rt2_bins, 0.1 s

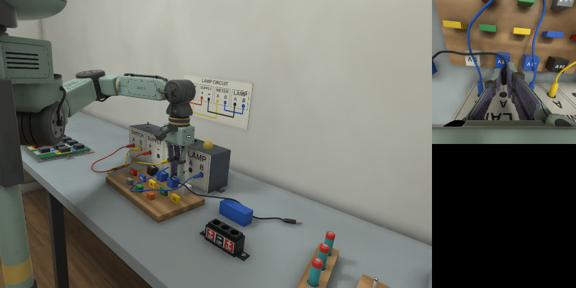R 549 -177 67, 2 -1 -100, 19 98 0, 10. Base. Camera -105 -648 392, 85 45 -27, 49 -87 9

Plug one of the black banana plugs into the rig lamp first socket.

0 129 128 129 128 128 128 255 128 128 128
